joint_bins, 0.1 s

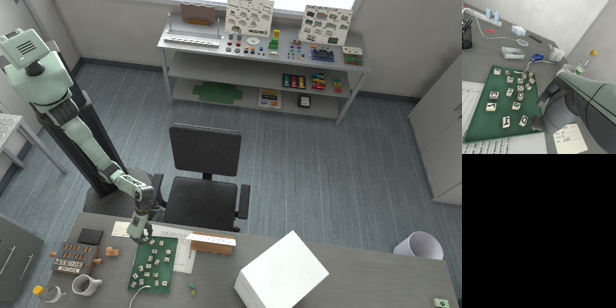R joints -17 18 105 -37 -105 72, 628 48 92, 16 6 -99, 38 -92 0, 14, tips 20 33 149, 20 80 151, 8 52 90, -13 48 80. Torso joints 578. Base. Camera 1165 103 1500, -43 35 -84, 57 82 5

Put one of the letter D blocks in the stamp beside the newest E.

127 127 126 128 130 130 31 128 128 128 128 128 128 128 128 128 128 128 128 128 128 128 128
